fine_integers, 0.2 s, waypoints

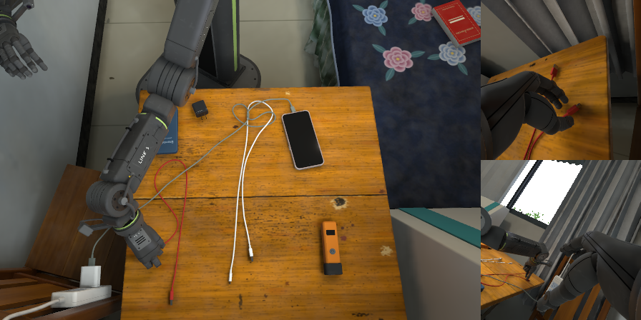R 434 -52 863, 18 77 -61, 38 52 77, 81, tips 13 -8 104, 18 85 105, 3 86 106, -11 87 102, -24 85 87. L 632 357 677, 7 -2 -100, -32 -95 0, 20, tips 12 -23 104, 20 -56 105, 5 -56 105, -8 -34 56, -18 -33 50. Base. Camera 575 585 1551, -28 -18 -94, -55 84 0
43416,-5155,86338,-6746,-27301,-13865,8060,1268,-768,10384,1759,8537,10549,313,8641,10554,-1069,8669,10227,-2357,8535,8721,63192,35729,67703,30867,-5115,1092,2036,1239,-2287,10444,2011,-5598,10479,495,-5568,10514,-828,-3386,5552,-1784,-3299,5009,0,0,0

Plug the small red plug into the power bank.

43417,-5111,86398,-6744,-27305,-13858,8060,1257,-853,10453,1768,8721,10521,309,8709,10555,-1074,8703,10225,-2359,8558,8735,63646,35564,66523,30845,-5013,1407,2027,1245,-2266,10447,2015,-5614,10483,493,-5583,10520,-830,-3386,5554,-1760,-3302,5019,-2,0,-2
